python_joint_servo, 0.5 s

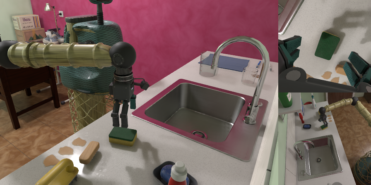R joints 134 68 54 92 106 94 -4, 711 -558 1009, 1 1 -100, 40 -91 -1, 112. Torso joints 503. Camera 1120 -1051 1429, -52 73 -45, 81 58 1
arm.servo_j([2.340, 1.178, 0.935, 1.609, 1.851, 1.636, -0.065])
arm.gripper.move(0.112)
torso.move(0.503)

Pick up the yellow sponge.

arm.servo_j([2.341, 1.187, 0.920, 1.604, 1.836, 1.638, -0.024])
